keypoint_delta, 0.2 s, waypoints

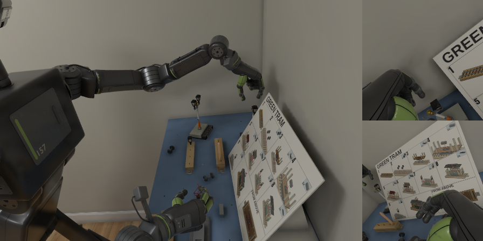R -40 504 482, 9 35 93, 100 0 -10, 30, tips 15 24 124, 24 69 125, 6 69 126, -10 40 66, -21 39 59. L 205 408 840, 1 100 2, -100 1 4, 25, tips 16 -19 125, 15 -74 125, 7 -44 74, -10 -40 66, -21 -39 59. Base. Camera 635, -7 49 87, 99 14 0

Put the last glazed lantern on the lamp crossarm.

R500500500495500501504500500t500500500i500500500m500500500r500500500l500500500 L449511505496501506505500505t499500500m500500500r500500499l500500500 B500500500
